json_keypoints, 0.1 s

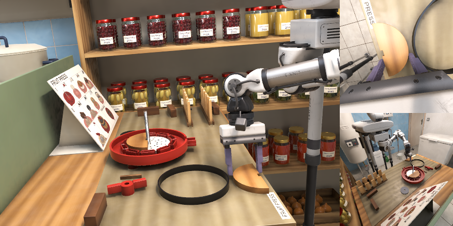R 482 244 31, 0 19 -98, 100 1 0, 66. Base. Camera 669 1052 432, 0 -96 -27, -100 2 -8
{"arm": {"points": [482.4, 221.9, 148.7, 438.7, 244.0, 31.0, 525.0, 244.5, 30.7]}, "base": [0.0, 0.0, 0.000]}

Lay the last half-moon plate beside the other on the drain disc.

{"arm": {"points": [483.6, 220.4, 168.2, 445.2, 243.0, 50.5, 521.4, 242.7, 50.2]}, "base": [0.0, -0.1, 0.000]}
